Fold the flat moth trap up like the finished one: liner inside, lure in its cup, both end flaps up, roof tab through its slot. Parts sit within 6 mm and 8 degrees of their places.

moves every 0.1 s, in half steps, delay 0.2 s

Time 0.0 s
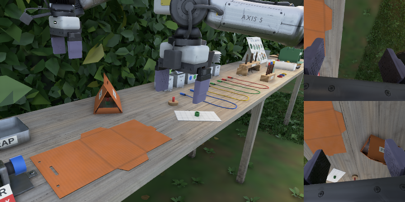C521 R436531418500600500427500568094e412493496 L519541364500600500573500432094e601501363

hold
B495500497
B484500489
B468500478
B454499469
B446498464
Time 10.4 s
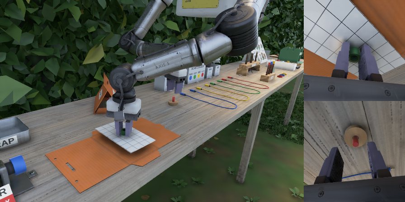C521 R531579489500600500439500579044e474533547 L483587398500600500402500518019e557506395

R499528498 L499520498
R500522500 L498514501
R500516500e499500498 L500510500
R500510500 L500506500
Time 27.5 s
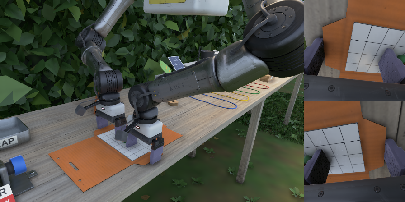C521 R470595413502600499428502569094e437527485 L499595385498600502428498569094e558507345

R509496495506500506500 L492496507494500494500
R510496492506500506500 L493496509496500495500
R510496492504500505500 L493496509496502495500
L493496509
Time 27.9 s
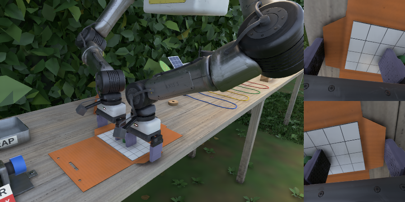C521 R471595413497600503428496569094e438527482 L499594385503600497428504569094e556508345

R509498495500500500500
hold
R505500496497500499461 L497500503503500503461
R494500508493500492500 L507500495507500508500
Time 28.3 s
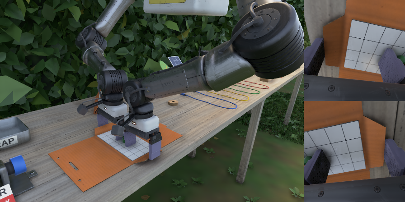C521 R471594412494600506428492569094e439527480 L499594385506600494428509569094e554508345

R483500519489500487500 L519500483513500512500
R476500523490500489500 L524500479513500512500
R479502518491500493500 L521502480507500508500
R488504513494500496500 L512504487504500505500
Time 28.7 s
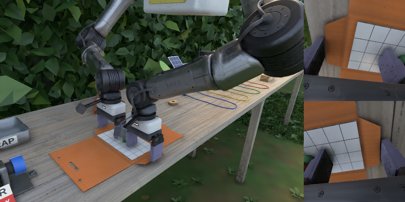C521 R469594414499600502428498569080e436527485 L500594384501600499428502569089e558506344

R493506509497500497500 L508506493503500503500
R495504504
Re493496498 L501500497
hold
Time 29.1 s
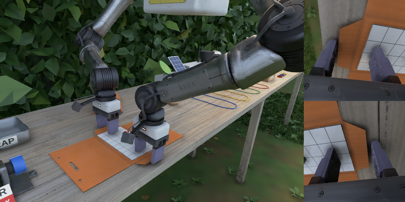C521 R466595417503600497428504569055e433527491 L504594381497600503428495569055e564504343

hold
R505504496497500499500 L500504500503502501500
R509506495496500495500 L498508501503502503500
R510504492 L495506504
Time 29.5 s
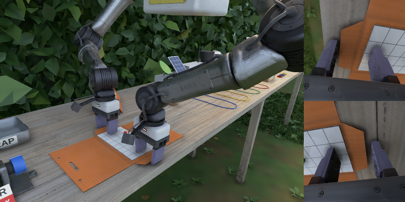C521 R466595417503600497428504569055e432527490 L504594380497600503428495569055e564504343

R508502493 L492502507501500502500
R508500493 L492500507
R507498495 L496498506
R506496494503500503500 L494496506497500497500
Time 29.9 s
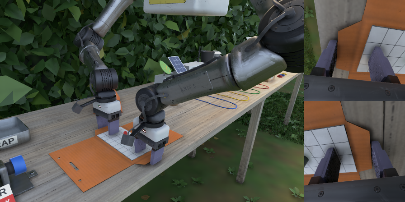C521 R467595416505600495428507569056e433527490 L503595381495600505429493570056e564505343

R506494494507500508500 L494494506494500494500
R506492494508500510500 L492494507493500492500
R508490493507500508500 L492492507493500492500
R509488490501500502500 L491488510497502497500
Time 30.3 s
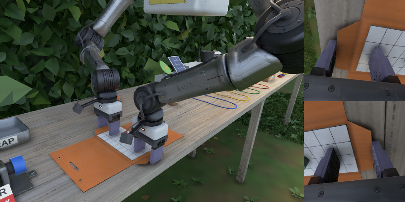C521 R468595416502600498428503570057e434527488 L503595381498600502428497570056e562505343

R511486490494500496500 L489486512504502505500
R512486487493500492500 L488486513507500508500
R514488487490500491500 L488490513510500509500
R516490486488498489500 L486492515512500511500
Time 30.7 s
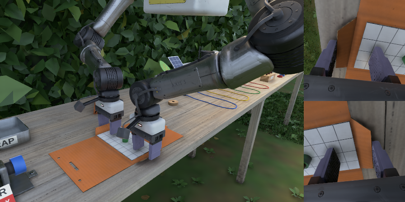C521 R469593415499600501429498570057e435526485 L502592382501600499429502570056e560505343

R516494486487498486500 L486494515513500514500
R514494487487500486500 L486494515513500514500
R514494487487500486500 L488494515513500514500
R514496487485500486500 L488498515515500514500
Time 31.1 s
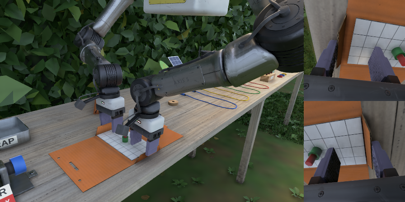C521 R471591413504600496428506569056e434527487 L500590384496600505428494570056e562504343

R514500487485500486500 L488500513513500514500
R511504490490500489500 L489504510510500511500
R509506490493500492500 L491506510509500507500
R506508494 L492508507506500504500
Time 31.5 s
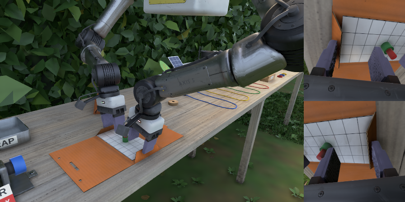C521 R474590410515598486430521568056e435528490 L497590387485598515430479568055e564504343

R505508496 L494508506
R505508496499500498500 L497508503
R503508497
R503508497 L500502500
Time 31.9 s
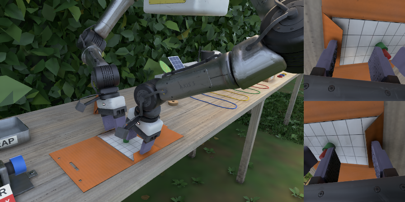C521 R475591408519596481431527567056e436529491 L495591389481596519431473567055e564505343

hold
hold
hold
hold
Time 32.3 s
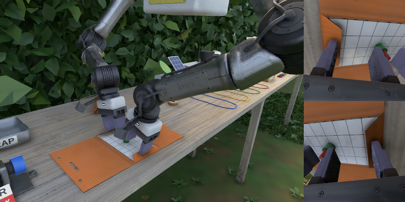C521 R475591408519596482431527567056e436529490 L495592389481596519431473567055e564505343

R503508497497500499500
hold
hold
hold
hold
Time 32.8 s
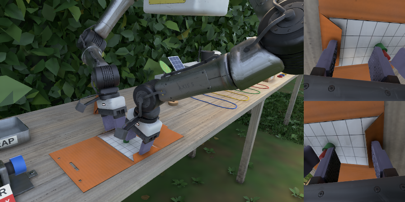C521 R475591408519596481431527567056e436529490 L495592389481596519431473567055e564505343

hold
hold
hold
hold
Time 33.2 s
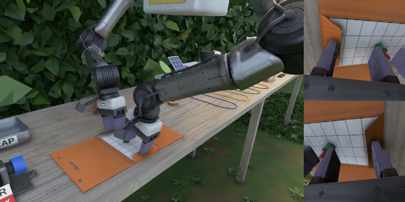C521 R475591408519596481431527567056e436529490 L495592389481596519431473567055e564505343

R501502502500500500500e495496498 L503496497497500499500
R498498505503500503500 L508492493497500497500
R491494510506500506500 L511490490494500494500
R488492513510500511500 L515492488490500489500
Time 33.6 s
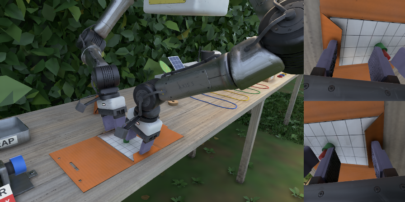C521 R475591408519597482431526567055e435529490 L495591389481597518431474567055e564505343

R484498516513500514500 L514498487487500486500
R484500514514500516500 L514502485484500484500
R484494514513500514500 L514494485487500486500
R486486513510500511500 L514486487490500489500
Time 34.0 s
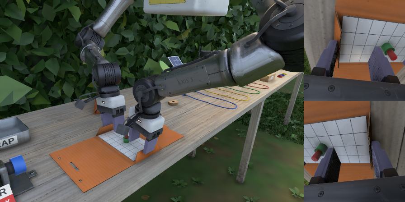C521 R473590411510599490429514569055e434527489 L498590386490599510429485569055e564504343

R492488507506500506500 L509488490494500494500
hold
hold
hold
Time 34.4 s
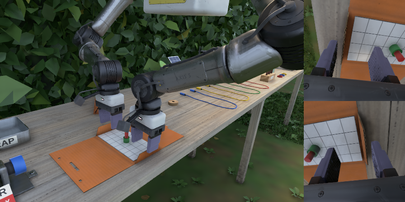C521 R470588413503600496428505570055e433526487 L500588383496600504428495570055e562503342

R508488504500500500505 L488488496500500500505
R522476509 L475476488
R543480519 L449480475
R565492528503500501500e519514500 L426494464499500498500e442494497
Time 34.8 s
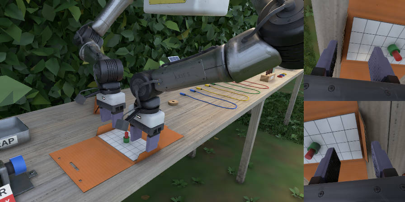C521 R472586414503600496428505570055e433526487 L499586383496600504428495570055e562503342

R584500534e530520496 L411500457499500496500
R589502537503500501500e537524498 L403500453
R592502538503500501500 L403500453497500499500
R594502539 L403502453
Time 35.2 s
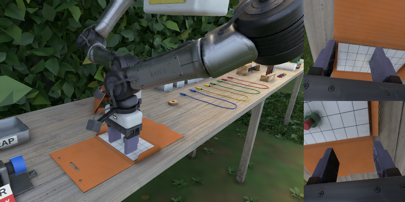C521 R486584420503600497428504570060e436528487 L483584375498600503428496570060e551501341

R592502538503500501500 L403502453497500499500
R589502537e551524493 L404502455497500499500
R576502531501500502500 L416502459497500499500
R562502527501500502500 L429500466497500499500
